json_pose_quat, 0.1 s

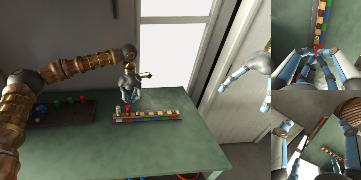R 627 -441 313, 0 0 -100, 0 100 0, 195, tips 0 -110 179, 109 0 179, 0 109 179, -109 0 179. L 696 92 158, 0 -1 -100, -46 -89 1, 16, tips 0 19 177, 17 0 177, 0 -17 176, -17 0 177. Base. Camera 124 6 666, 79 8 -61, 10 -99 0
{"right": {"position": [0.627, -0.441, 0.313], "rotation": [0.001, 0.000, -1.000, -0.001], "gripper": 0.195, "thumb": [0.000, -0.110, 0.179], "index": [0.109, 0.000, 0.179], "middle": [0.000, 0.109, 0.179], "ring": [-0.109, 0.000, 0.179]}, "left": {"position": [0.696, 0.092, 0.158], "rotation": [0.004, 0.972, -0.236, 0.003], "gripper": 0.016, "thumb": [0.000, 0.019, 0.177], "index": [0.017, 0.000, 0.177], "middle": [0.000, -0.017, 0.176], "ring": [-0.017, 0.000, 0.177]}, "base": [0.000, 0.000, 0.000]}

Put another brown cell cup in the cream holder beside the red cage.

{"right": {"position": [0.628, -0.441, 0.312], "rotation": [0.002, 0.000, -1.000, 0.000]}, "left": {"position": [0.691, 0.139, 0.165], "rotation": [0.002, 0.985, -0.171, 0.003], "gripper": 0.021, "thumb": [0.000, 0.021, 0.179], "index": [0.021, 0.000, 0.179], "middle": [0.000, -0.021, 0.178], "ring": [-0.021, 0.000, 0.179]}}
